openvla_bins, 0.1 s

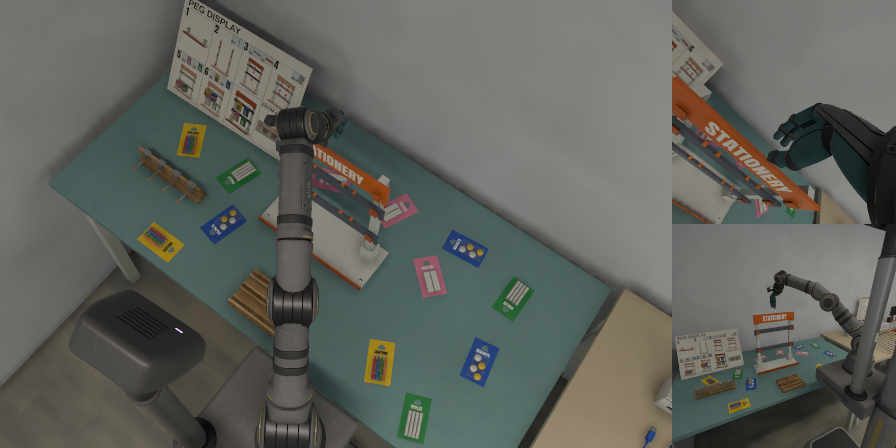R -14 -180 1447, 1 43 90, 60 -72 34, 16, tips 12 25 105, 20 54 106, 5 54 105. Base. Camera 2453, 4 -43 -90

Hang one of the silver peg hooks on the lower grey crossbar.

128 128 128 128 128 128 51 128 128 128 128 128 128 128 128 128 127 140 128
